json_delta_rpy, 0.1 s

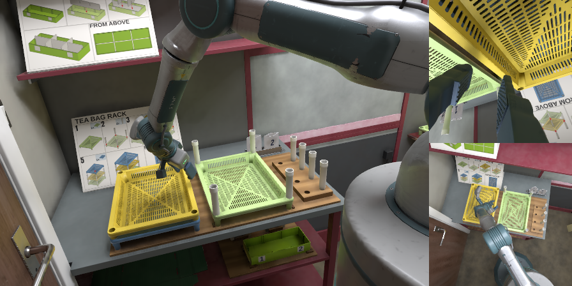R 720 175 130, 49 -38 -79, 83 47 29, 40. Base. Camera -104 452 612, 81 -41 -42, -49 -87 -10

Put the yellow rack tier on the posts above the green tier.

{"arm": {"position": {"x": -13.2, "y": 11.7, "z": 0.1}, "rotation": {"roll": 3.0, "pitch": -0.2, "yaw": -3.0}}}
